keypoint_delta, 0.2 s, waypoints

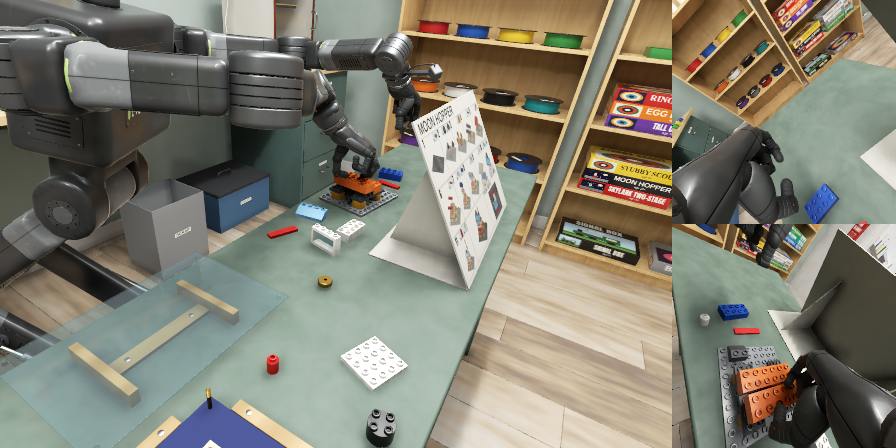R 71 351 851, 1 100 0, 99 -1 10, 16, tips 17 25 107, 17 67 108, 6 45 65, -10 42 57, -22 41 52. L 211 280 1054, 0 100 0, -57 0 -82, 14, tips 17 -27 106, 17 -67 108, 6 -43 75, -10 -40 66, -22 -39 59. Base. Camera 1173, 4 49 87, 100 -8 0

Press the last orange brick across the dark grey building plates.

R501500501513499504483499501t500503498i501495498m500500500r500500500l500500500 L500500500497500496502500503t500500500i500500500m500500499r500500500l500500500 B500500500
